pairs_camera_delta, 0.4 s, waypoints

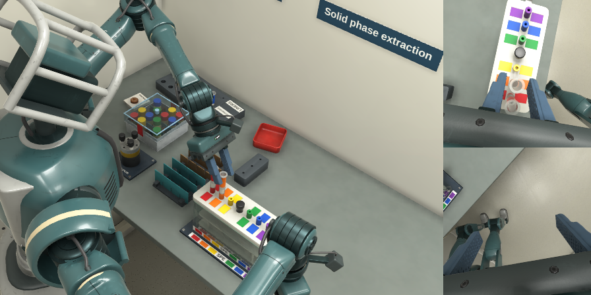R 104 294 1031, -5 73 68, 32 66 -68, 110. L 4 67 1337, 29 87 40, -66 49 -57, 32. Base. Camera 1188, 6 -73 -68

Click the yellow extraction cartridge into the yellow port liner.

R: position x=+0 y=+0 z=+0 | L: position x=+0 y=-29 z=-8 rotation rx=+0.5 ry=-0.9 rz=-0.4 grip=+3 | base forward=+0 left=+0 turn_left=+0.0
